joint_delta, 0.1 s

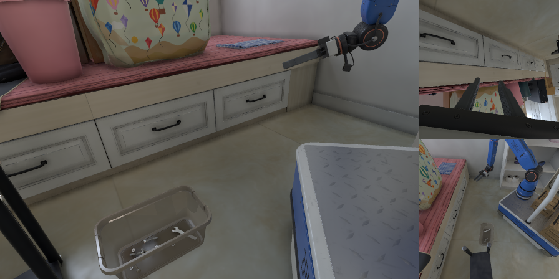R joints -9 50 122 97 69 21, 847 276 363, 2 94 -34, -97 10 22, 48. Camera -94 339 557, 84 24 -49, 24 -97 -8

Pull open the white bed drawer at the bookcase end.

R486484468425424548478
